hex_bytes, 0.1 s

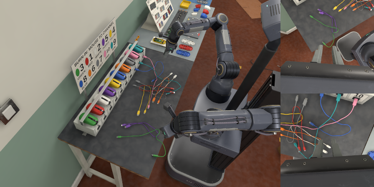R 195 998 1119, -25 97 1, 7 1 100, 22. L 136 841 448, -21 91 35, 85 0 52, 26. Base. Camera 1187, 2 79 61, 100 -2 0

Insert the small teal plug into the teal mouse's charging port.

7FE7F67FC800800800CCD7F97FC7FF800800800C487D2783803
